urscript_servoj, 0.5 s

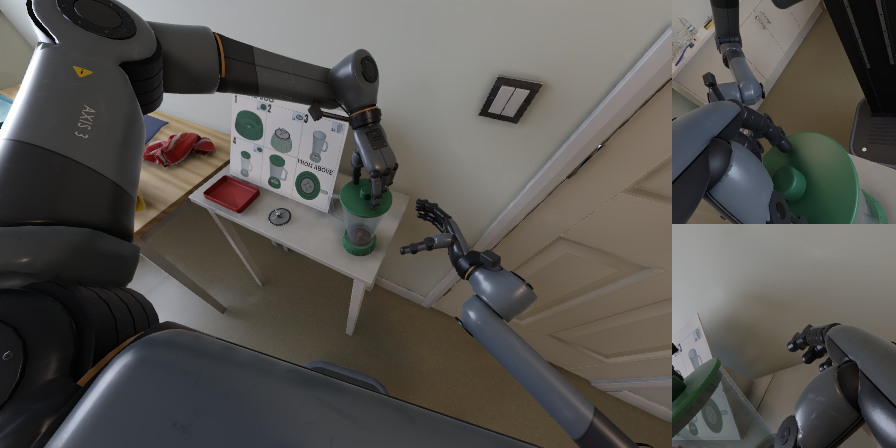R joints -5 52 -36 126 2 -10 116, 485 -65 137, 17 95 -26, 99 -17 1, 96, tips 17 -26 116, 30 119 116, 6 120 117, -19 120 113. L joints 104 52 -112 81 -25 77 71, 497 53 210, -1 1 -100, 71 71 0, 48, tips 16 -1 124, 27 -86 125, 6 -44 73, -13 -40 65. Torso joints 630. Base. Camera 120 21 577, 58 16 -80, 27 -96 0
servoj([-0.0906, 0.9122, -0.6201, 2.2072, 0.0380, -0.1708, 2.0176]) # right
rq_move(0) # right
set_thumb([0.017, -0.026, 0.116]) # right
set_index([0.030, 0.119, 0.116]) # right
set_middle([0.006, 0.120, 0.117]) # right
set_ring([-0.019, 0.120, 0.113]) # right
servoj([1.8145, 0.9112, -1.9552, 1.4155, -0.4283, 1.3358, 1.2429]) # left
rq_move(128) # left
set_thumb([0.016, -0.001, 0.124]) # left
set_index([0.027, -0.086, 0.125]) # left
set_middle([0.006, -0.044, 0.073]) # left
set_ring([-0.013, -0.040, 0.065]) # left
set_torso([0.630])
set_base([0.000, 0.000, 0.0000])

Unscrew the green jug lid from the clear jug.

servoj([-0.0197, 0.7641, -0.7026, 2.1530, -0.0148, -0.2556, 1.9846]) # right
set_thumb([0.017, -0.027, 0.116]) # right
set_index([0.031, 0.119, 0.116]) # right
set_ring([-0.019, 0.120, 0.114]) # right
servoj([1.9160, 1.1513, -2.0723, 1.7507, -0.4220, 0.7959, 1.8136]) # left
rq_move(134) # left
set_thumb([0.017, -0.004, 0.124]) # left
set_index([0.027, -0.087, 0.126]) # left
set_base([0.000, 0.000, -0.0003])
